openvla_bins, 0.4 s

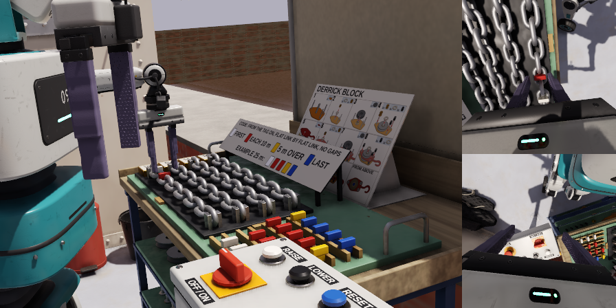R -133 -4 588, 8 97 24, 7 -24 97, 128. L -188 34 1458, 8 97 24, -91 17 -38, 48. Base. Camera 454, -8 -97 -24

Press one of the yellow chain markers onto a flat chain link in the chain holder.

128 128 128 128 128 128 255 174 121 78 128 128 128 95 128 128 128
